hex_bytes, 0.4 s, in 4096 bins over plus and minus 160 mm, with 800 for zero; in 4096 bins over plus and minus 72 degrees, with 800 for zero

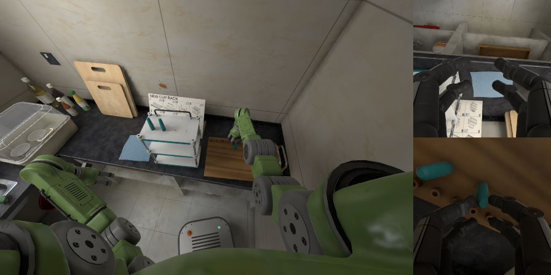R 199 802 542, 0 100 0, -91 0 -41, 14, tips 18 -14 147, 18 16 147, -18 18 147, -18 -15 146. L -485 645 218, 2 97 23, -99 0 11, 32, tips 18 24 146, 18 -24 147, -18 -24 146, -18 24 146. Base. Camera 892, 0 81 58, 100 0 0

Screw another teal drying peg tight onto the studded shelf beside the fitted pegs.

7FF804800800800800FFF80082C7FC8007C47F28007BE7F38008377F4800800800800800800BEF800800800800800800800800800800800800800800800
